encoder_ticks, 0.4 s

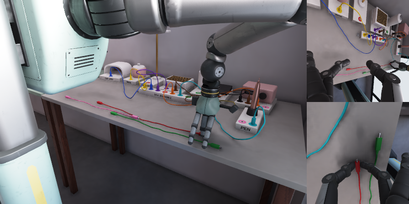R joints 104 71 -127 126 -68 -9 -43, 364 -351 798, -3 0 -100, -100 -8 3, 10, tips 0 -15 144, 23 101 130, 0 12 145, -23 101 130. L joints 120 82 -107 125 -63 16 -125, 482 277 1022, 31 -46 -83, 0 -87 49, 40, tips 0 30 145, 23 -103 129, 0 -27 146, -23 -101 131. Torso joints 689. Base. Camera -255 -529 1180, 77 50 -39, 54 -84 -1
3229,2853,600,3481,1271,1945,1561,10,0,-15,144,23,101,130,0,12,145,-23,101,130,3414,2976,827,3474,1328,2233,627,40,0,30,145,23,-103,129,0,-27,146,-23,-101,131,689,0,0,2048

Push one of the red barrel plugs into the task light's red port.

3217,2854,609,3479,1272,1942,1558,20,0,-20,146,23,102,129,0,17,147,-23,102,129,3413,2975,826,3473,1329,2232,627,41,0,29,144,23,-102,129,0,-28,147,-23,-103,129,690,0,0,2048
